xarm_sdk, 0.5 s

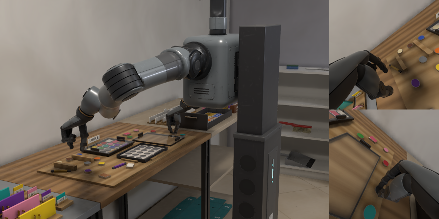R 455 -386 34, 1 0 -100, 100 -3 1, 0, tips 16 35 125, 24 57 126, 6 44 72, -13 40 64. L 484 303 130, 1 0 -100, -100 -9 -1, 22, tips 17 -20 124, 26 -73 125, 6 -44 75, -13 -40 67. Base. Camera -609 1496 611, 50 -84 -21, -86 -51 -1
right.set_servo_cartesian([454.8, -386.0, 34.0, 179.2, 0.2, 88.3])
right.set_gripper_position(0)
right.move_thumb(15.9, 35.4, 124.6)
right.move_index(24.3, 56.8, 125.8)
right.move_middle(5.6, 43.7, 72.1)
right.move_ring(-13.2, 40.5, 64.0)
left.set_servo_cartesian([484.3, 303.5, 129.7, -179.6, 0.0, -84.7])
left.set_gripper_position(199)
left.move_thumb(17.2, -19.5, 124.2)
left.move_index(25.9, -72.9, 125.1)
left.move_middle(5.6, -44.0, 75.0)
left.move_ring(-13.1, -40.0, 66.6)
base.move(0.0, 0.0, 0.0)

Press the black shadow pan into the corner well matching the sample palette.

right.set_servo_cartesian([453.5, -387.0, 39.9, 179.5, 0.2, 88.3])
right.move_thumb(18.0, 49.4, 120.6)
right.move_index(23.4, 44.1, 120.9)
right.move_middle(5.6, 43.8, 66.9)
right.move_ring(-13.2, 40.5, 58.7)
left.set_servo_cartesian([484.7, 302.9, 129.8, -179.6, 0.1, -84.7])
left.set_gripper_position(200)
left.move_thumb(17.3, -20.1, 123.7)
left.move_index(26.1, -72.4, 124.7)
left.move_middle(5.6, -43.9, 74.8)
left.move_ring(-13.4, -40.2, 66.0)
